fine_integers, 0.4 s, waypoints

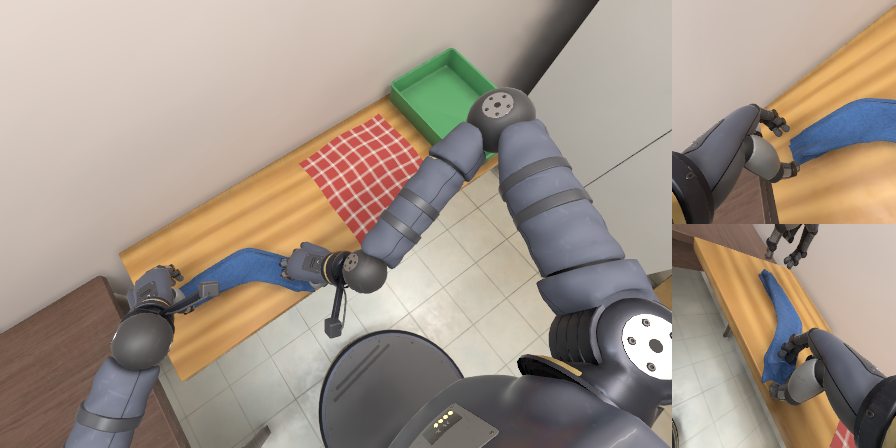R 438 -38 17, 6 3 -100, 88 47 7, 42, tips 15 19 124, 24 75 125, 6 76 125, -10 41 66, -22 39 59. L 570 166 73, 0 0 -100, -99 13 0, 50, tips 15 -14 124, 24 -79 126, 6 -79 125, -10 -40 66, -21 -40 59. Base. Camera 283 5 751, 26 -23 -94, -68 -73 -1
43765,-3824,1670,15975,26575,928,4175,1491,1856,12420,2411,7512,12535,621,7551,12512,-983,4058,6573,-2160,3919,5942,57023,16625,7344,20753,-23567,-53,5031,1518,-1401,12439,2402,-7919,12569,619,-7945,12549,-987,-3998,6573,-2116,-3955,5928,0,0,0

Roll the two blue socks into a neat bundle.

43798,-3830,1562,15968,26581,911,3129,1495,2370,12425,2416,6910,12539,621,6945,12514,-985,4068,6503,-2098,3906,5892,57023,16614,7279,20745,-23562,-65,5027,1484,-1411,12403,2387,-7942,12582,607,-7978,12510,-991,-3989,6567,-2089,-3959,5939,-2,0,-1
